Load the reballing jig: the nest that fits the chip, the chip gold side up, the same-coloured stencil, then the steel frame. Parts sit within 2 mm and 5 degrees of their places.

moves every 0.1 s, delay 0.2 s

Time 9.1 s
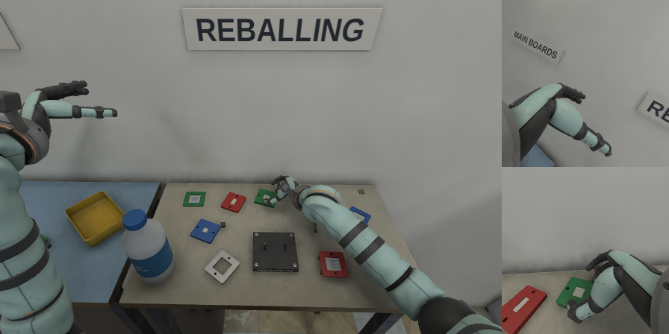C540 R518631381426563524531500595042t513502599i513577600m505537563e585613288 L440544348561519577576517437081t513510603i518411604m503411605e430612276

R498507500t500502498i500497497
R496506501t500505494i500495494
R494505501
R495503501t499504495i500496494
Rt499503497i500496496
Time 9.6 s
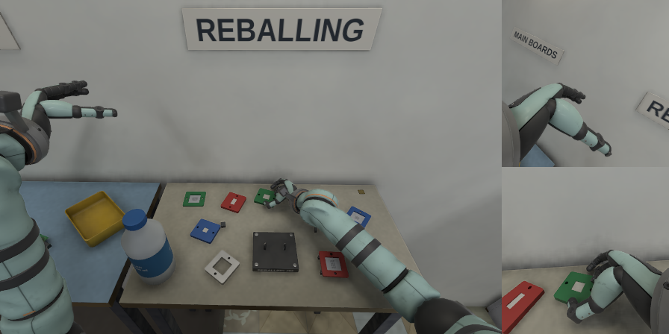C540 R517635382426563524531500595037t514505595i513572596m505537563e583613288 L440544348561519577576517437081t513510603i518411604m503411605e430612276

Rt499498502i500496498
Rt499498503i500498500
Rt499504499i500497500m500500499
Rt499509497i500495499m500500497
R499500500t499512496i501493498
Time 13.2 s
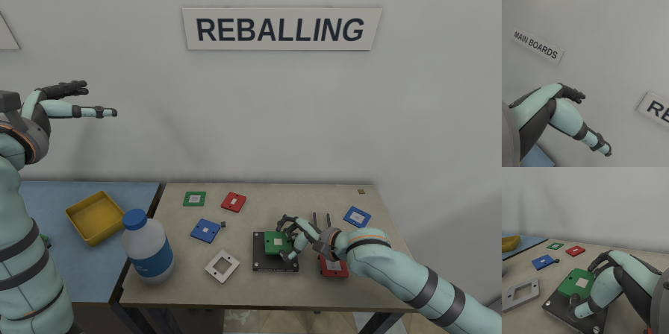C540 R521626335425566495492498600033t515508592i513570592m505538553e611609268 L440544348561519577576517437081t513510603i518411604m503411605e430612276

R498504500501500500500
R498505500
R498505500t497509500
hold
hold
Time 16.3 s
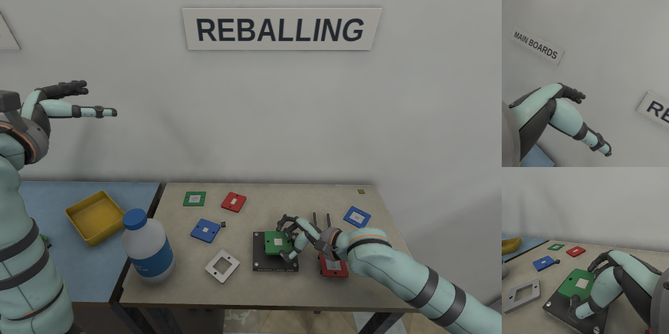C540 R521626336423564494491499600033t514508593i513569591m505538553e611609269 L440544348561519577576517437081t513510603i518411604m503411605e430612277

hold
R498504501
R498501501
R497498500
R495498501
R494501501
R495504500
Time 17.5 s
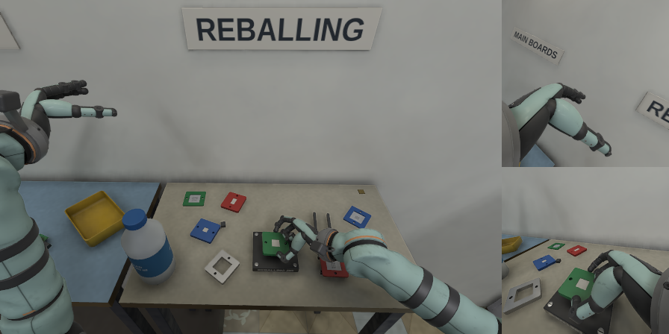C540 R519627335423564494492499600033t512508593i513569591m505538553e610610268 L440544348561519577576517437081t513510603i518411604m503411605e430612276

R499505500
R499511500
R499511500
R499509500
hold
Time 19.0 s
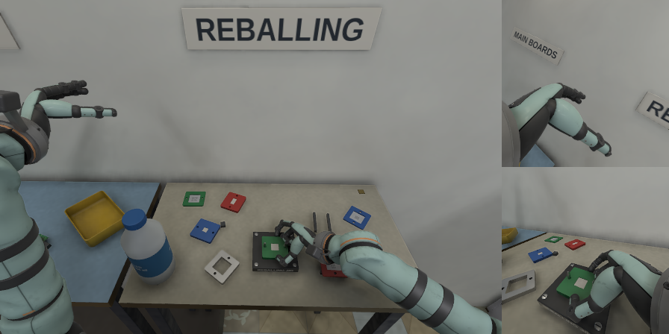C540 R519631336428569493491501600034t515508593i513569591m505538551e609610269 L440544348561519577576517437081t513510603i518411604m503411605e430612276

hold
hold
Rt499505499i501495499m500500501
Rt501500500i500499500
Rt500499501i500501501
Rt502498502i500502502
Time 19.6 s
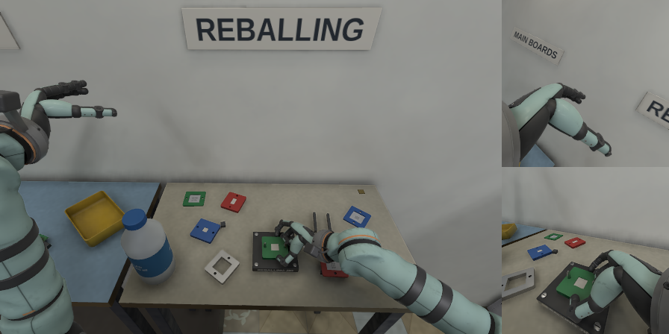C540 R520632336430571492491502600034t515508593i513569591m505538551e609610271 L440544348561519577576517437081t513510603i518411604m503411605e430612276

Rt500497503i500503503
Rt500496504i500504505
Rt498496505i500505507m500498503
Rt498497503m500498508
Rt498499502i500502503m500497509
Rm500500512
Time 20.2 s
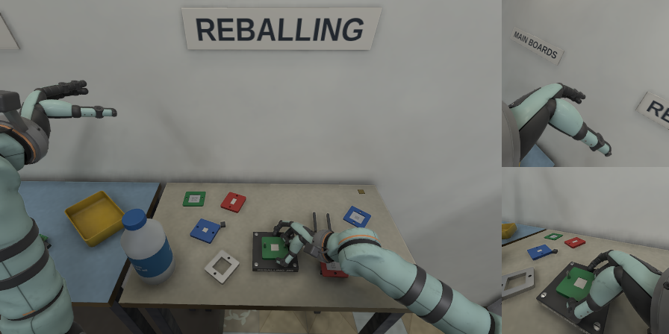C540 R520632336430571492491502600041t515502598i513575598m505537552e609610271 L440544348561519577576517437081t513510603i518411604m503411605e430612276

Rt499500500m500501511
hold
Rm500502509
Rm500502510
hold
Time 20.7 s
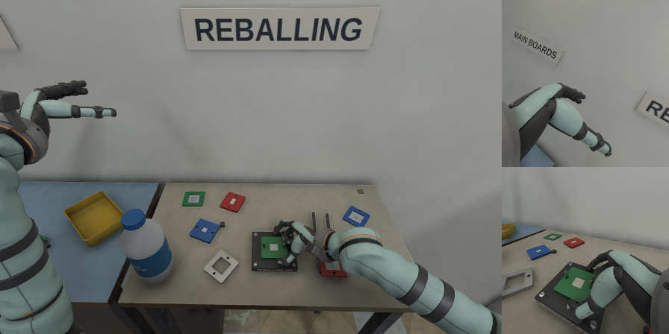C540 R520631336430571492491502600042t513502599i513576600m505536561e609609271 L440544348561519577576517437081t513510603i518411604m503411605e429612276

R496496498m500501505
R497489498m500499503
R500481501500502500500t500505494i500495494m500498496
R507474505499505498500t500511492i500489492m500498493
R515478511497509496500t500511492i500489493
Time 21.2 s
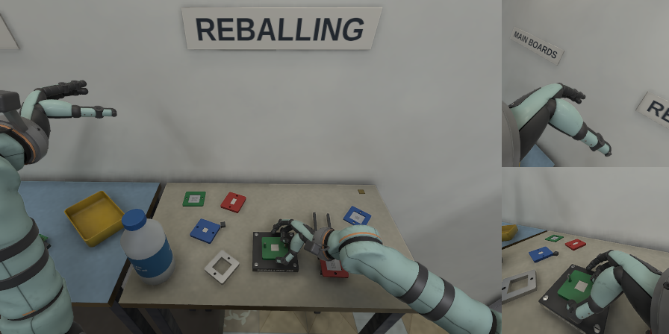C540 R520628335430571492491502600043t513502599i513576599m505538570e609609271 L440544348561519577576517437081t513510603i518411604m503411605e430612276

R523491516496514495500t500510495i501490496
R528500519496516494500i501494499
R529502520496516493500t501504500i501495500
R529503520496516493500
R529503520496517493500
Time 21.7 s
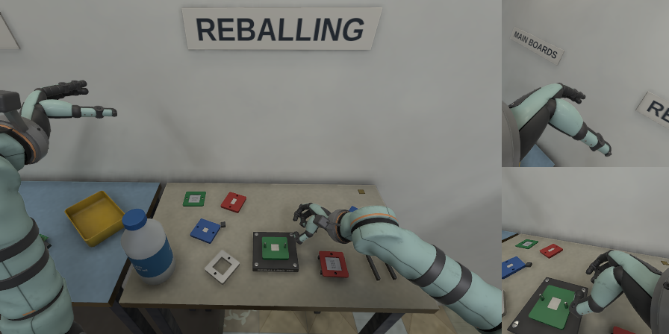C540 R532622344436577503513507599021t513516590i514562591m505537563e612605274 L440544348561519577576517437081t513510603i518411604m503411605e430612276

R528503520496517493500t500502500
R528503521496517493500
R529503521496517493500
R529503520496517493500t500500499i500498499m500500499
R528503520496516493500t500501500i499500500m500500499
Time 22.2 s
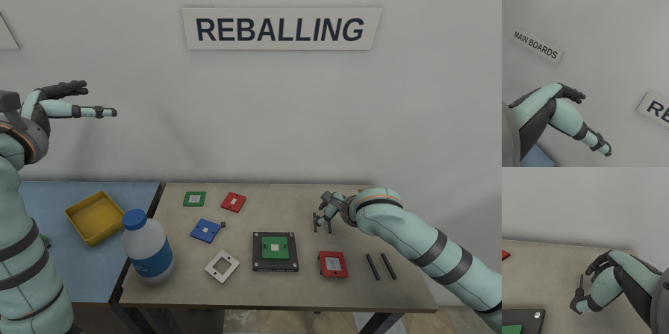C540 R548624356449585515545511589017t514519591i514560592m505537563e612603278 L440544348561519577576517437081t513510603i518411604m503411605e430612276

R528503520496516493500m500499500
R528503520495517493500i500501500m500500501
R528503521495517493500
R528503521496517493500e495492514
R528503521496517493500
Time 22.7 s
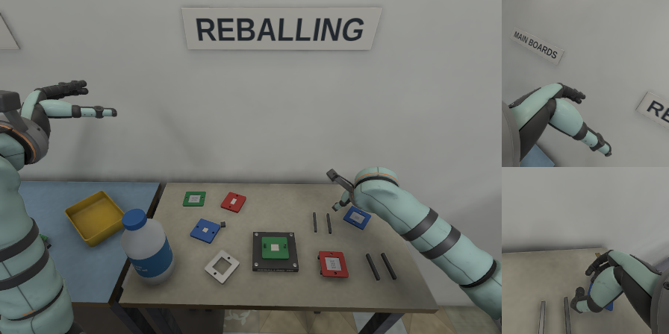C540 R565626367466591521571511569016t514520591i514559591m505536562e609601284 L440544348561519577576517437081t513510603i518411604m503411605e430612276

R529502521496516493500
R528503520496516493500
R527505520496516493500
R526508519496515493500
R519511514497512494500
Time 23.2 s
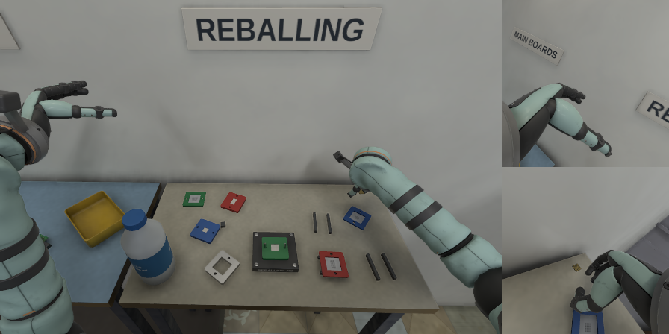C540 R582628379484596522590505543016t514520591i514559591m505537563e602597294 L440544348561519577576517437081t513510603i518411604m503411605e430612276

R509513507499506497500
R502510502
R500504500
hold
R498500500
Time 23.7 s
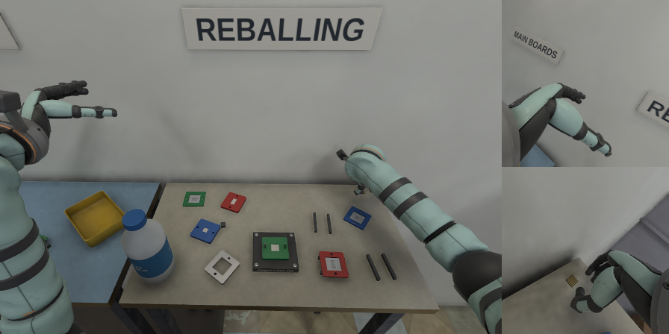C540 R590634384493598520595501530016t514520591i514559591m505537563e596595299 L440544348561519577576517437081t513510603i518411604m503411605e430612276

hold
hold
R497503504500500499500
R496507508
R496509507
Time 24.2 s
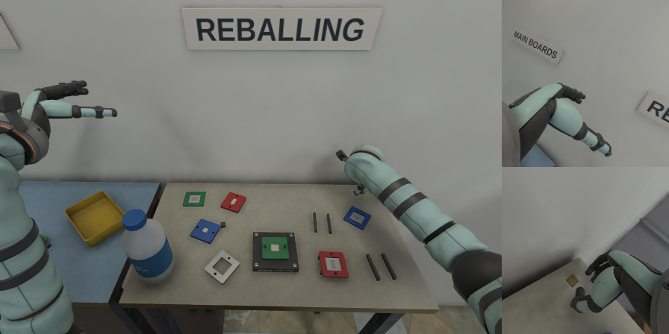C540 R590634385493598520595500530016t514520591i514559591m505537563e596595299 L440544348561519577576517437081t513510603i518411604m503411605e430612276

R497508504
R498505502
Rt500499500
hold
Rt501502500i500498500
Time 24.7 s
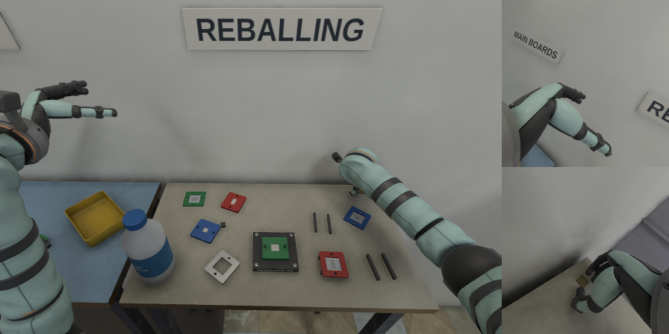C540 R589638388494598520595500530016t514520590i514559591m505537563e593595302 L440544348561519577576517437081t513510603i518411604m503411605e430612276

Rt501504500i501496500
hold
Ri500496501
Rt500503501i500496501
Ri500496501
Rt500502500i500495500
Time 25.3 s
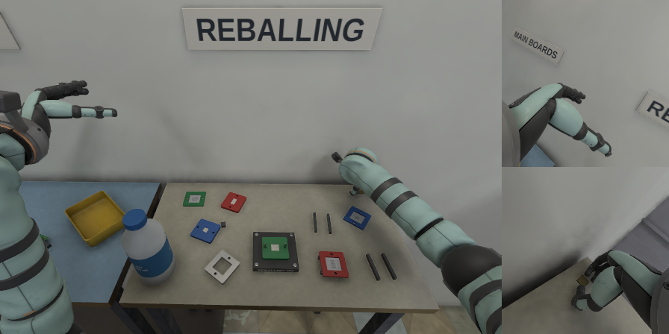C540 R589638388494598520595500530011t514523590i515556591m505537563e593595302 L440544348561519577576517437081t513510603i518411604m503411605e430612276

Rt500503500i500495500
Rt500503500i501495500
Rt500499500i500499500m500500499
Rt500502499i501497498m500500498
Rt500503498m500500497
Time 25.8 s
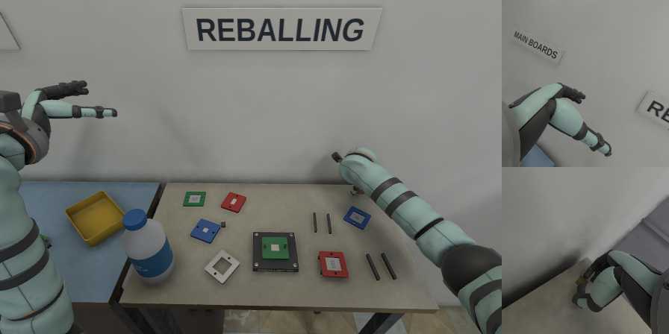C540 R589638388494598520595500530006t515525591i515551592m505537563e593595302 L440544348561519577576517437081t513510603i518411604m503411605e430612276

Rt500504499i500496498
Rm500500497
hold
R499501499
Ri501495498m500500497
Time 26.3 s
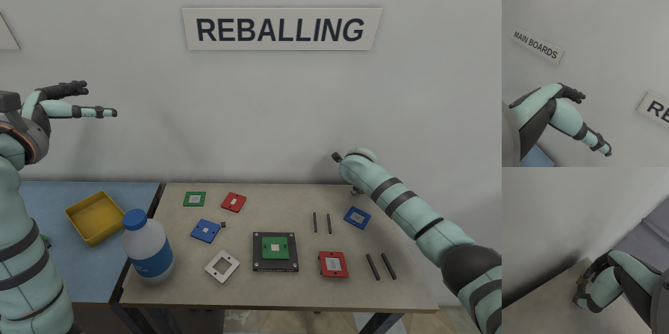C540 R589638388494598520595500530006t514525590i515551592m505537560e593595302 L440544348561519577576517437081t513510603i518411604m503411605e430612276

R499500499
R499497499
R499492499m500500498
R499483499i501496498m500501498
R497476498t500502499i500498499m500500499e508492501
R489472493500495500500m500500501
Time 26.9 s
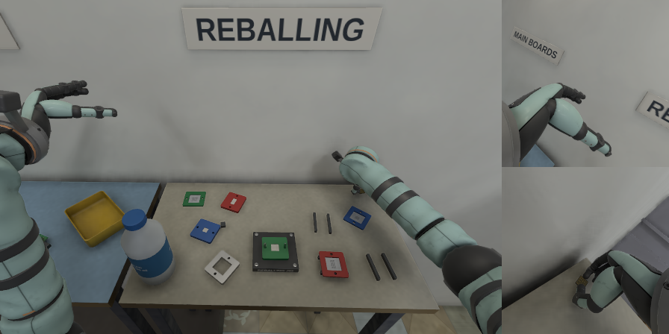C540 R589637388494598520595500530006t514525591i515550592m505537556e593595301 L440544348561519577576517437081t513510603i518411604m503411605e430612276

R481472487500490500500m500500502
R474481481500486500500m500500502
R469492478500483500500
R467498477500482500500t501503498i501497499
R467500477499482500500t501504498i501496499
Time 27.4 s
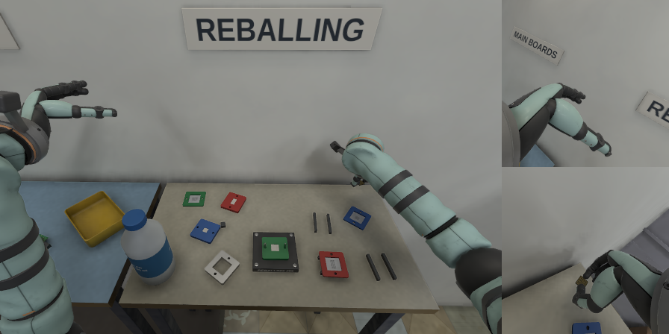C540 R582624382491598520590499543007t514525591i515550592m505537556e598594299 L440544348561519577576517437081t513510603i518411604m503411605e430612276

R467500477499482500500m500500499e512504487
R467500477499482500500i500495498e512502488
R467500477499482500500m500500498
R467500477500482500500
R467499477500481501500
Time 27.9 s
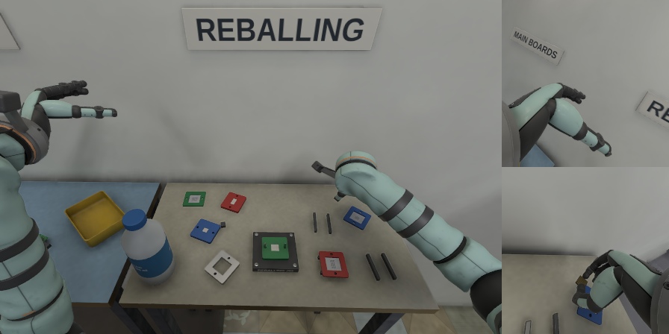C540 R565623370486598516571499570006t515525591i515551592m505537556e602598293 L440544348561519577576517437081t513510603i518411604m503411605e430612276

R466499477499481501500
R467500477499482500500
R467500477500482500500
R466499477500482500500
R467499477499482500500e503499498
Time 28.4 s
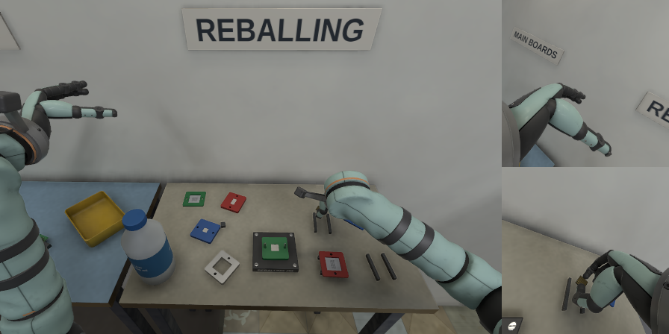C540 R548623356482598510543499590006t515525591i515551592m505537555e603601290 L440544348561519577576517437081t513510603i518411604m503411605e430612276

R467499478499482501500e503498499
R467499478499482501500
R467499478500482500500
R468501478500483500500
R475509483499487500500
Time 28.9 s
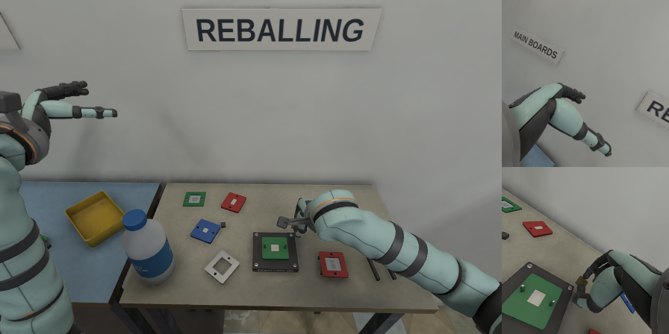C540 R530623343479598503510499599006t515525591i515551592m505537555e601602290 L440544348561519577576517437081t513510603i518411604m503411605e430612276

R483516489499491500500t500503499i501496498
R491518494500495501500
R497515499m500500501
R499508500m500500502
R499503500i500497498
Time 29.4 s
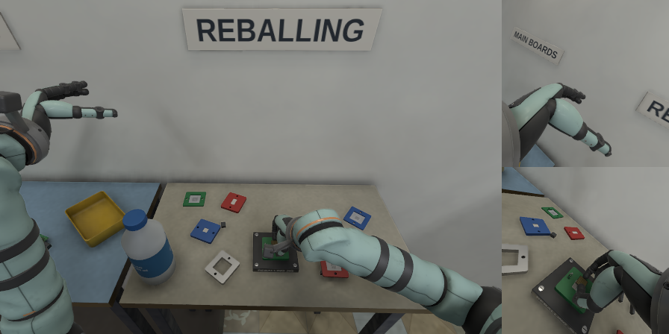C540 R519629335479598499489499599006t515525591i515550592m505537555e598606289 L440545348561519577576517437081t513510603i518411604m503411605e430612276

hold
hold
R500501502499500500500
R501502503
R500502502
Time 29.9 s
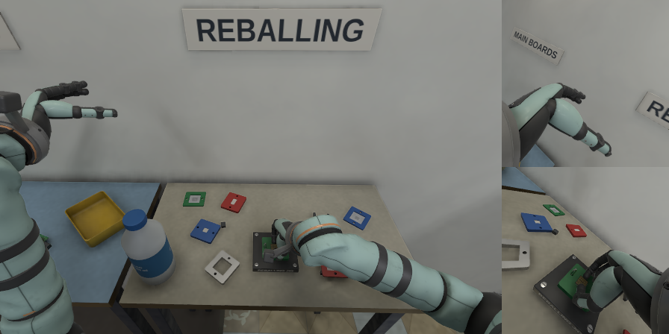C540 R519631335479598499488499599006t515525591i515551592m505537556e598606288 L440544348561519577576517437081t513510603i518411604m503411605e430612276

R499502501
hold
hold
hold
R499499499
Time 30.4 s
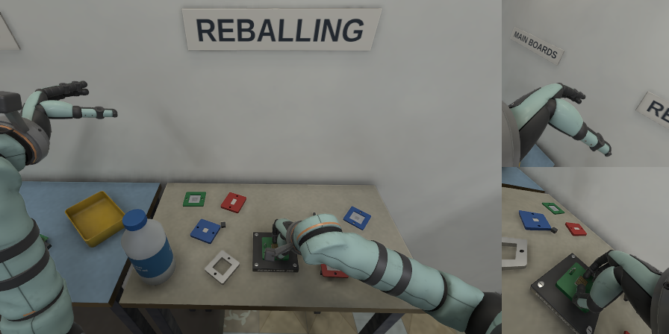C540 R520632336479598498488500599006t515525591i515551592m505537556e598606288 L440544348561519577576517437081t513510603i518411604m503411605e430612276

hold
hold
R498500500
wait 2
R499500500
hold
Rt500502499i500498499
Rt500501500i500499500
Rt500499500i500501500
Rt500498500i500502500
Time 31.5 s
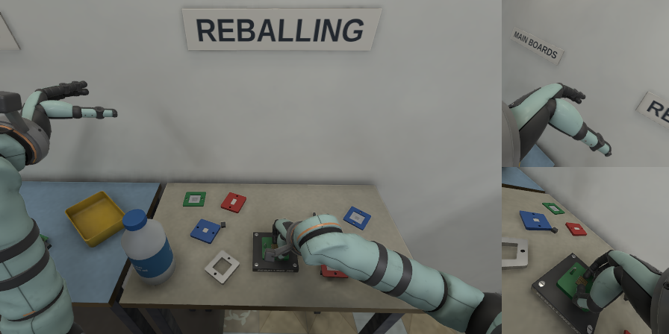C540 R520632336479598498488500599006t515525591i515551592m505537556e598606288 L440544348561519577576517437081t513510603i518411604m503411605e430612276

Rt500497500i500503500
Ri500505500m500500502
Rt500499500m500500504
Rt500501500m500500505
hold
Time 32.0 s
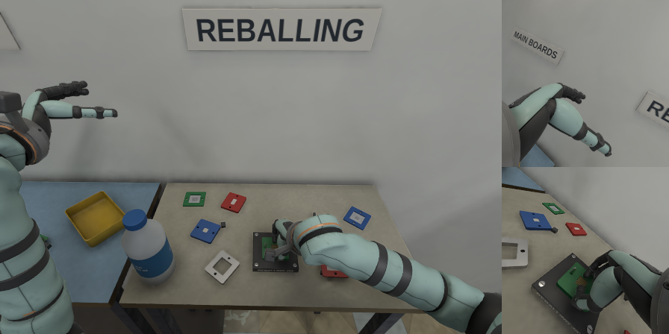C540 R520632336479598498488500599010t515522591i515553592m505537557e598606288 L440544348561519577576517437081t513510603i518411604m503411605e430612276

hold
R499493500m500500501
R498484501t500497500i499502500
R494476504500500502500t499492500i498508499
R488474509499501504500t498487500i498513499
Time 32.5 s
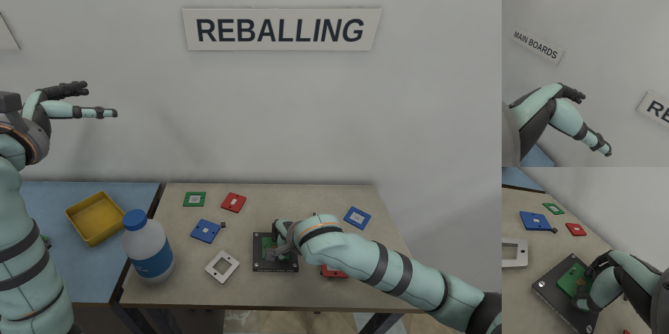C540 R520631336479598498488500599011t514523591i515556592m505537562e598606288 L440544348561519577576517437081t513510603i518411604m503411605e430612276

R477483519499501508500t499485505i499517505
R466496529499501512500t499486507i499512507
R462502533500502514500i500508507
R461504533500503515500i500503504
R461504533500502516500t500498502
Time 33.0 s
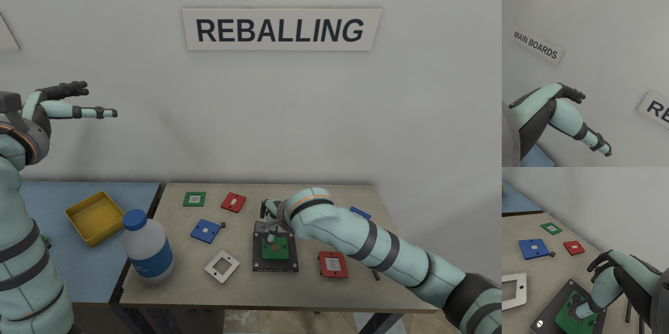C540 R510622343467594496490500599035t513507595i513573596m505537562e590604295 L440544348561519577576517437081t513510603i518411604m503411605e430612276

R461505533500502516500t500499501
R461505534500503515500
R461505534501503515500
R462505533501502515500
R462505532500502515500
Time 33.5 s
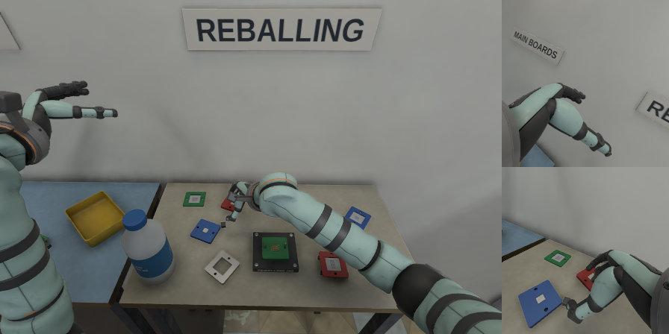C540 R488623361442582496494501600042t513502599i513576600m505537562e573606300 L440544348561519577576517437081t513510603i518411604m503411605e430612276

R466508529500503513500
R472511524501503511500
R483513514501501507500
R493514505
R498509501
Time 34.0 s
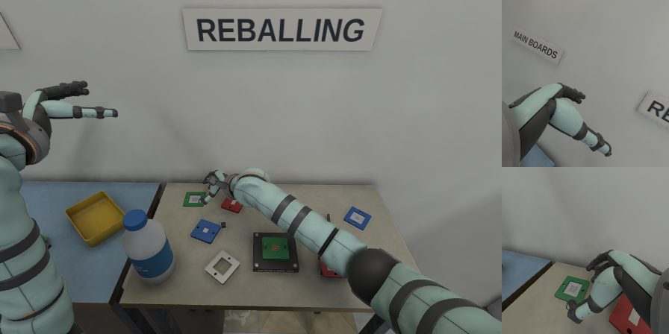C540 R469627377424565497497501600042t513502599i513576600m505537562e555601304 L440545348561519577576517437081t513510603i518411604m503411605e430612276

hold
R499501500500501500500
hold
hold
R497504500
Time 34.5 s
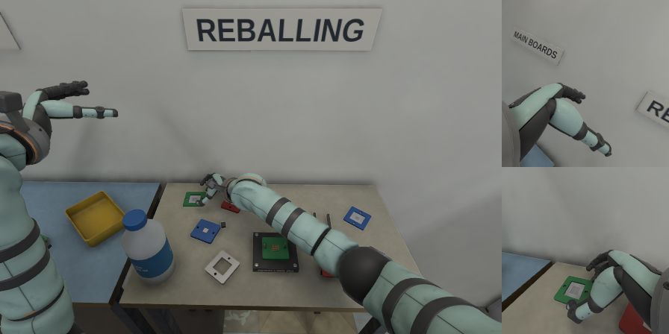C540 R467630378422563498498500600042t513502599i513576600m505537562e552601304 L440544348561519577576517437081t513510603i518411604m503411605e430612276

R496508500
R496509500
R496509500
R497508500
R498507500t500502498i500498497
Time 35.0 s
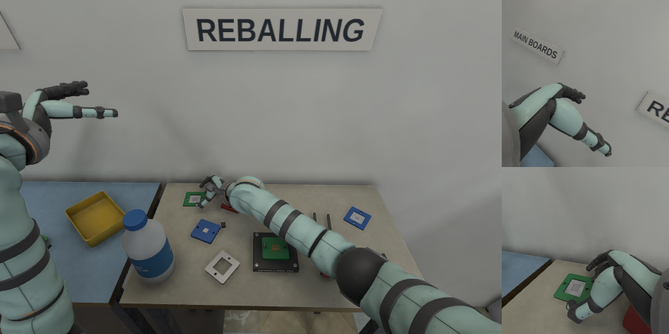C540 R466633378422563498498500600042t513502599i513576600m505537562e551601303 L440545348561519577576517437081t513510603i518411604m503411605e430612276

R497506500t500505494i500496494
R495504500i500496494
R495502500t500504495i500496494
Rt500504496i500495496
Rt500503499i500499501
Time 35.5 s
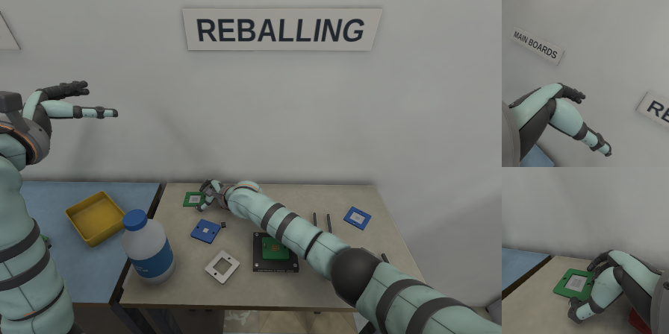C540 R465637378422563498498500600036t513506594i513573595m505537562e549601303 L440544348561519577576517437081t513510603i518411604m503411605e430612276

Rt500505500i500497502m500500499
Rt500505500i501496502m500500497
Rt500506499i500494499
Ri500493499m500500497
R498496500t500507498m500500497
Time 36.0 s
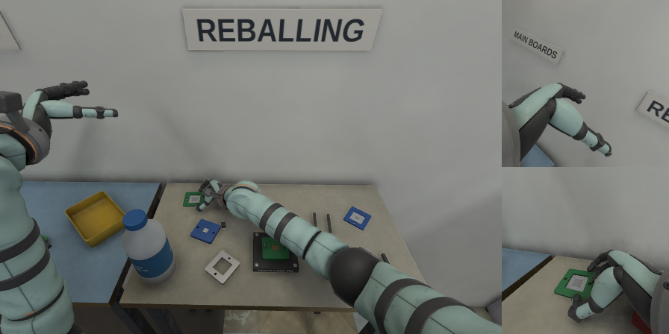C540 R464637378422563498498500600032t513509592i513571594m505537561e548601303 L440544348561519577576517437081t513510603i518411604m503411605e430612276

R499488500t500507499
R500478499m500500497e514499504
R502472497i501492498
R513473489
R524478479m500500498
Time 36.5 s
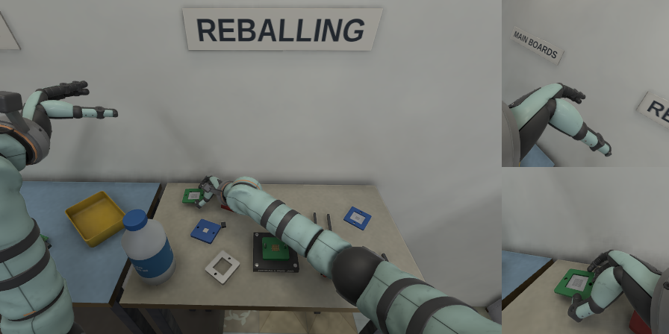C540 R465631378422563498498500600032t513510592i512571594m505537557e550600304 L440545348561519577576517437081t513510603i518411604m503411605e430612276

R532487473
R537495470
R538500469500500500500m500501498
R537501469
R537500469
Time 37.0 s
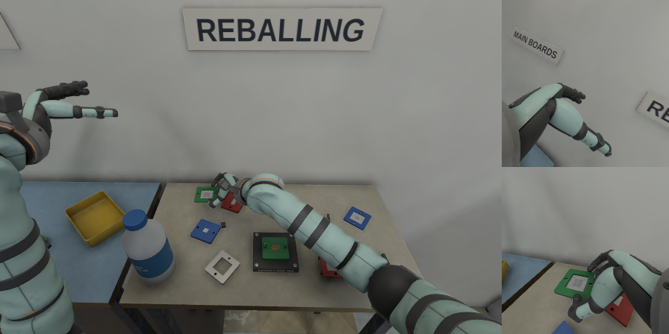C540 R479622367422563499499500600032t513509592i513571594m505537554e568608298 L440544348561519577575517437081t513510603i518411604m503411605e430612276

R537500469e547505474
R537500469e546501472
R537500469e545499470
R537500469499500500500e544495467
R536500470e543492466
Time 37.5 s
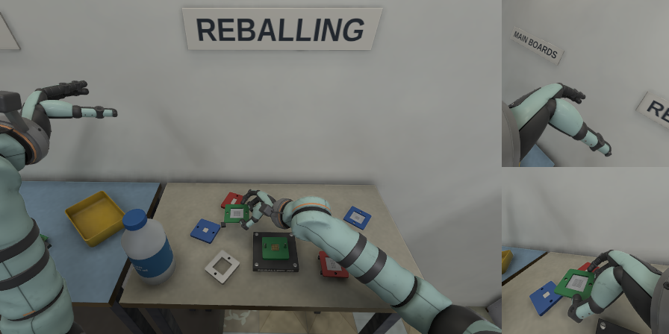C540 R500621351422563500499499600033t513509592i513571594m505538552e590614284 L440544348561519577575517437081t513510603i518411604m503411605e430612276

R532501473e539489468
R526503478
R516507486
R506510494500500500500
R500507499
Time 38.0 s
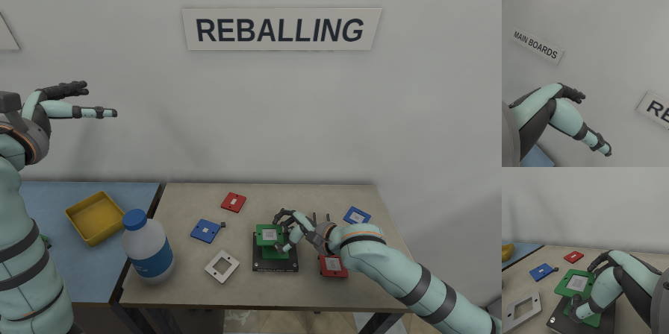C540 R519622337422563500499500600033t513509592i513571594m505538552e608611269 L440544348561519577575517437081t513510603i518411604m503411605e430612276

hold
hold
R499500500
hold
R499501500501502499500
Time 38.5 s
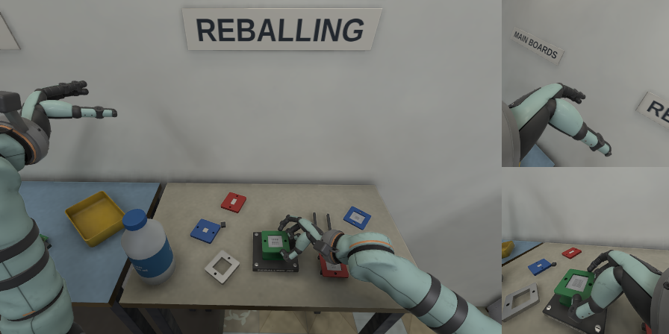C540 R521625335422563500499500600033t513509592i513571594m505538552e610611265 L440544348561519577576517437081t513510603i518411604m503411605e430612276

R499503500502503499500
R499504500502502499500
R498505500
R498505500
R499505500
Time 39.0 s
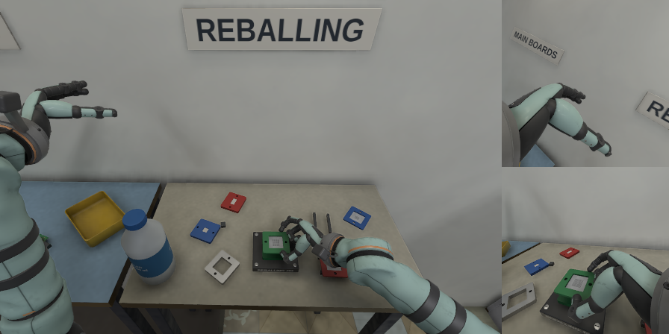C540 R522626335423564503502497600033t513509592i513571594m505538552e609613263 L440544348561519577576517437081t513510603i518411604m503411605e430612276

hold
hold
hold
R499504500
R499508500
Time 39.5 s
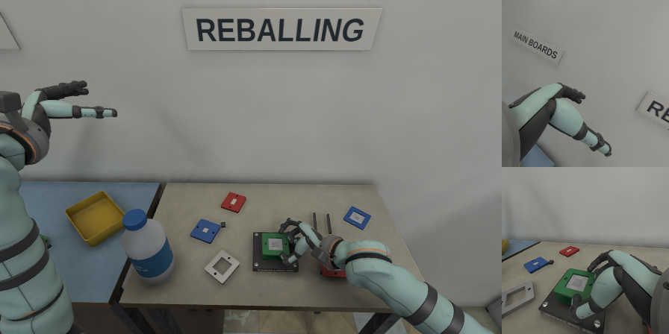C540 R522628335423564503502497600033t513509592i513571594m505538552e608614262 L440544348561519577576517437081t513510603i518411604m503411605e430612276

R499507500
R498505500
hold
R499501500
hold
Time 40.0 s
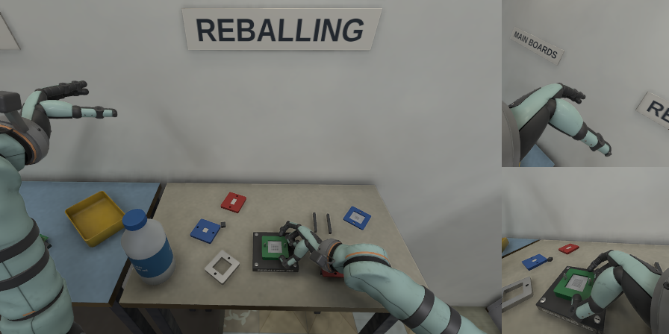C540 R522631335423564503502497600033t513509592i513571594m505538552e608614261 L440544348561519577576517437081t513510603i518411604m503411605e430612276

hold
Rt499505499i501494499
Rt499502500i500498500
Rt500499501i500500501
Rt502498502i500502502
Rt501497503i500503503
Rt500497504i500504504
Rt499496505i499505506
Ri499505505
Ri499504504
Rt500498501i500499500m500499503
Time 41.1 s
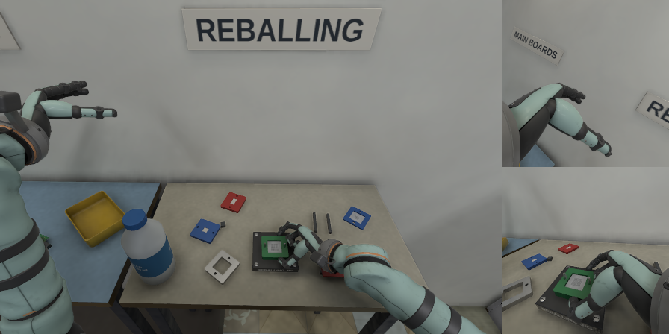C540 R522631335423564504502497600040t514505597i513576600m505538552e608614261 L440544348561519577576517437081t513510603i518411604m503411605e430612276

Rm500500505
Rt499499500i500498498m500500505
Rt499499500i500500499m500500505
Rm500500504
Rm500499504
